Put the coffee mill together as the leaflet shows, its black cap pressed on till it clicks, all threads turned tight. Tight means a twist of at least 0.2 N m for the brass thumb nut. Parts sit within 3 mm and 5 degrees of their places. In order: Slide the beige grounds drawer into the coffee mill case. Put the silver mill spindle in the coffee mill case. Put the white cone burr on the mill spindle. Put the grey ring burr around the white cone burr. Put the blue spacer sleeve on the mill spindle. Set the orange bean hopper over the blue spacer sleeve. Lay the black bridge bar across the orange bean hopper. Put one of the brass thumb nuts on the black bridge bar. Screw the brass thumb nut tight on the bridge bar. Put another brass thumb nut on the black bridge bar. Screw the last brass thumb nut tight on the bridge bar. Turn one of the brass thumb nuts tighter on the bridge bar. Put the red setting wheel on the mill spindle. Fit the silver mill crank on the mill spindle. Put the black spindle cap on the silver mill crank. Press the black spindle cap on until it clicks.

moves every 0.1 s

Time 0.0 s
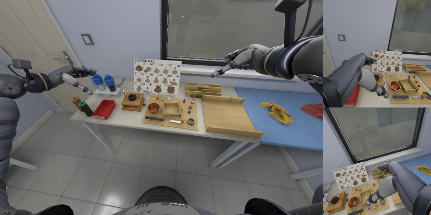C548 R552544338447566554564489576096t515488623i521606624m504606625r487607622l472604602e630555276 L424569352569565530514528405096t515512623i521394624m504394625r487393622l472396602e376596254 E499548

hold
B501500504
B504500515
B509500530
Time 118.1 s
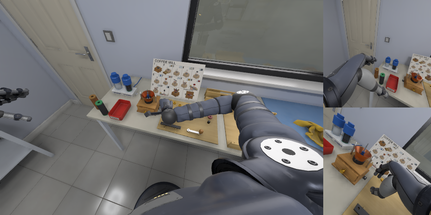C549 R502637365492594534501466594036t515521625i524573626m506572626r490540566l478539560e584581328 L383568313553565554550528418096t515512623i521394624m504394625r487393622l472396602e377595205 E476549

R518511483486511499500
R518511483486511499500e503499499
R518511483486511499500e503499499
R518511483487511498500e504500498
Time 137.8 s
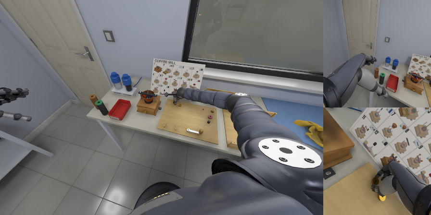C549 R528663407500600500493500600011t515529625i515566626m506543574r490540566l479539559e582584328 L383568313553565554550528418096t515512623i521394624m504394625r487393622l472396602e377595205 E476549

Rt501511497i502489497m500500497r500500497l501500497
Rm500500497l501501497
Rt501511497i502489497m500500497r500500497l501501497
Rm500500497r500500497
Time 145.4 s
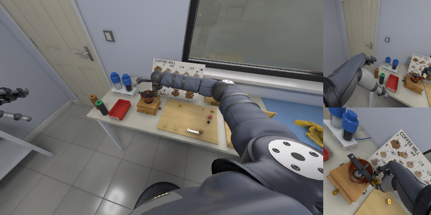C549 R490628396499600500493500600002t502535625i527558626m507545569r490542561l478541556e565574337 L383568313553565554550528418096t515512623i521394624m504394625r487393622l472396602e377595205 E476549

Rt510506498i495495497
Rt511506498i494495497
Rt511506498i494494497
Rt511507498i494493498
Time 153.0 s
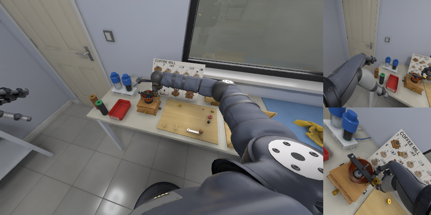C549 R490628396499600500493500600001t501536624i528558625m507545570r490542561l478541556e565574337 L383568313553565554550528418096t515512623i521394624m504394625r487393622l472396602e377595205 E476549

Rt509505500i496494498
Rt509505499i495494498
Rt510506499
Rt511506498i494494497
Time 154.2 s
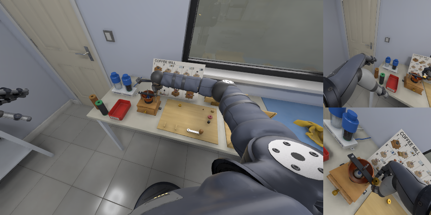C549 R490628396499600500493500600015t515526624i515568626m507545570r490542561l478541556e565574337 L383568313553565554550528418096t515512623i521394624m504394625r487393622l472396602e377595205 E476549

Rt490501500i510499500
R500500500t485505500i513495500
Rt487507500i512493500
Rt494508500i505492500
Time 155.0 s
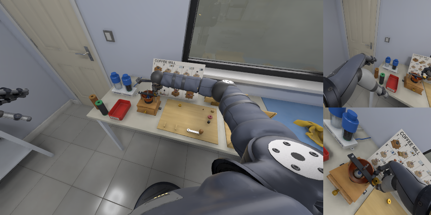C549 R490628396499600500493500600002t502535625i528558626m507545570r490542561l478541556e565574337 L383568313553565554550528418096t515512623i521394624m504394625r487393622l472396602e377595205 E476549

Rt509506499i496494498
Rt510506498i495494497
Rt511506498i494495497
Rt511506498i493494497
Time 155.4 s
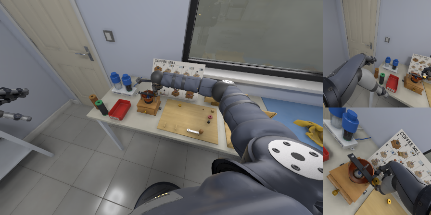C549 R490628396499600500493500600006t505532624i524562625m507545570r490542561l478541556e565574336 L383568313553565554550528418096t515512623i521394624m504394625r487393622l472396602e377595205 E476549

Rt512507498i494493498
Ri495492497
Rt509510497i496491497
Rt504500500i496500500
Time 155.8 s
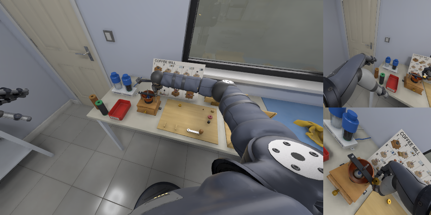C549 R490628396499600500493500600010t513529625i516564626m507545570r490542561l478541556e565574336 L383568313553565554550528418096t515512623i521394624m504394625r487393622l472396602e377595205 E476549

Rt503497500i498503500
Rt502496500i500505500
Rt498497499i502503499
Rt492499500i508501500
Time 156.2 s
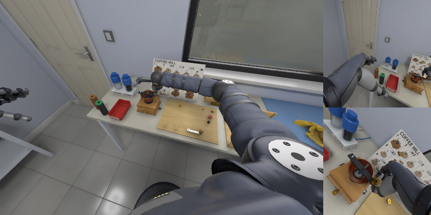C549 R490628396499600500493500600016t514526624i516568625m507545570r490542561l478541556e565574337 L383568313553565554550528418096t515512623i521394624m504394625r487393622l472396602e377595205 E476549

Rt487503500i513496500
Rt486507500i514493500
Rt491508500i508492500
Rt499509499i500492499
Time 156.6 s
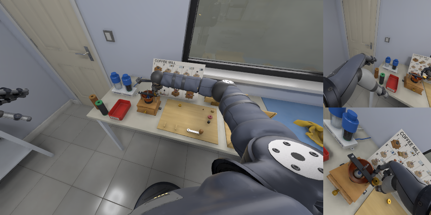C549 R490628396499600500493500600006t499532625i531561626m507545570r490542561l478541556e565574337 L383568313553565554550528418096t515512623i521394624m504394625r487393622l472396602e377595205 E476549

Rt506511499i495490498
Rt509511499i494490498
Rt509506500i496493498
Ri496494498
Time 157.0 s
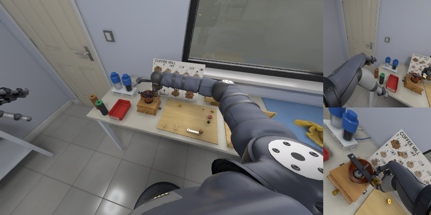C549 R490628396499600500493500600001t502535625i528558626m507545570r490542561l478541556e565574337 L383568313553565554550528418096t515512623i521394624m504394625r487393622l472396602e377595205 E476549

Rt509505499i495494497
Rt510505498i494495497
Rt512506498i494494497
Rt512507498i494494497
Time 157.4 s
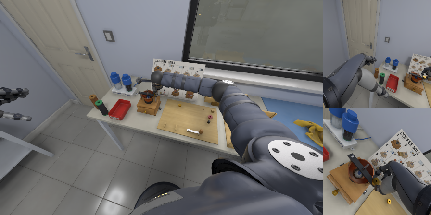C549 R490628396499600500493500600007t506531624i522562626m507545570r490542561l478541556e565574336 L383568313553565554550528418096t515512623i521394624m504394625r487393622l472396602e377595205 E476549

Rt511508498i494493498
Rt510509497
Rt509510497i497491497
Rt504498500i498501500
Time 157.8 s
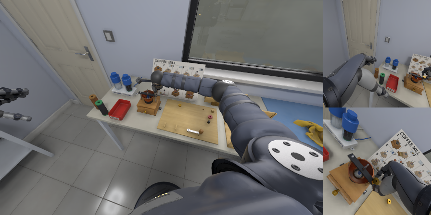C549 R490628396499600500493500600010t514530625i516565626m507545570r490542561l478541556e565574336 L383568313553565554550528418096t515512623i521394624m504394625r487393622l472396602e377595205 E476549

Rt502495500i499504500
Rt500496500
Rt494498500i505502500
Rt488502500i511499500
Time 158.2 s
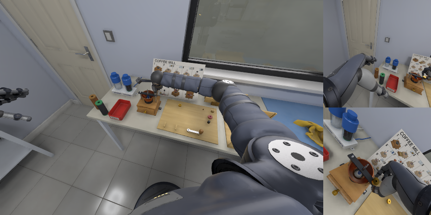C549 R490628396499600500493500600016t512526625i518568626m507545570r490542561l478541556e565574337 L383568313553565554550528418096t515512623i521394624m504394625r487393622l472396602e377595205 E476549

Rt485506500i514495500
Rt489508499i511493499
Rt496509500i504492499
Rt504510499i497490498
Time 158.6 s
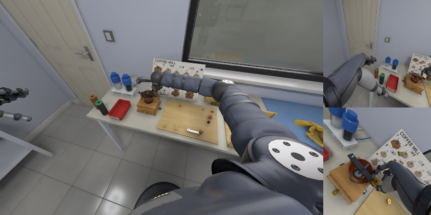C549 R490628396499600500493500600004t499534625i530560625m507545570r490542561l478541556e565574337 L383568313553565554550528418096t515512623i521394624m504394625r487393622l472396602e377595205 E476549

Rt508510499i494489498
Rt509506499i495493498
R500500500t509506499
Rt509506499i495494497
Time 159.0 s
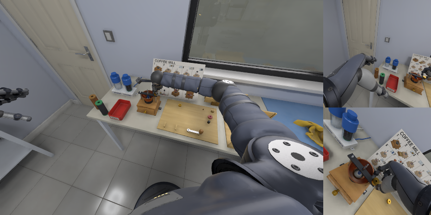C549 R490628396499600500493500600002t502535624i527559625m507545570r490542561l478541556e565574336 L383568313553565554550528418096t515512623i521394624m504394625r487393622l472396602e377595205 E476549

Rt510506499i495495498
Rt511506499i494495498
Rt512507498i494494497
Rt512508497i494493497
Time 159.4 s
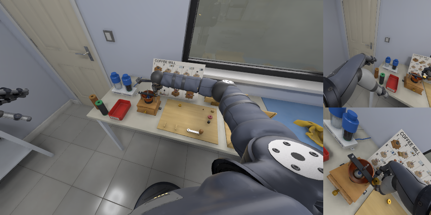C549 R490628396499600500493500600008t507531625i521563626m507545570r490542561l478541556e565574336 L383568313553565554550528418096t515512623i521394624m504394625r487393622l472396602e377595205 E476549

Rt511509497i495492497
Rt509510497
Rt504500500i497501500
Rt502497500i498503500
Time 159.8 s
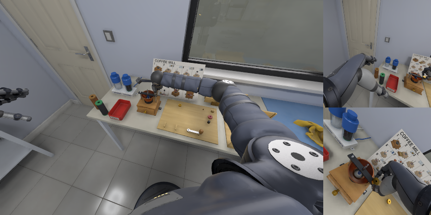C549 R490628396499600500493500600011t514529625i516565626m507545570r490542561l478541556e565574336 L383568313553565554550528418096t515512623i521394624m504394625r487393622l472396602e377595205 E476549

Rt501496500i499504500
Rt497497500i503503500
Rt491500500i509500500
Rt486504500i513496500
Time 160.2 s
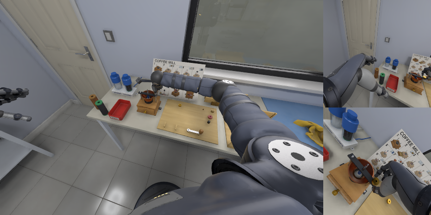C549 R490628396499600500493500600015t509526625i521568626m507545570r490542561l478541556e565574336 L383568313553565554550528418096t515512623i521394624m504394625r487393622l472396602e377595205 E476549

Rt487507500i513493500
Rt493508500i507493500
Rt501509500i500491499
Rt507511499i495490498
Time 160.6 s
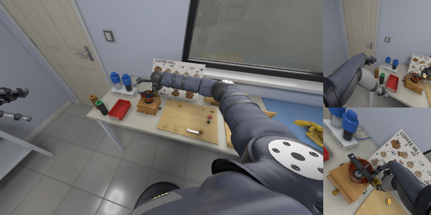C549 R490628396499600500493500600002t500535625i529559625m507545570r490542561l478541556e565574337 L383568313553565554550528418096t515512623i521394624m504394625r487393622l472396602e377595205 E476549

Rt508510498i494490497
Rt509506499i496494498
Ri496494498
Rt510505499i495494497
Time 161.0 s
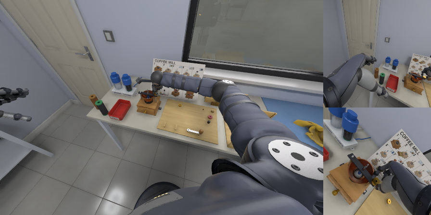C549 R490628396499600500493500600002t502534624i527559626m507545570r490542561l478541556e565574336 L383568313553565554550528418096t515512623i521394624m504394625r487393622l472396602e377595205 E476549

Rt511506498i494495497
Rt511506498i493495497
Rt512507498i494494498
Rt511508498i494492498
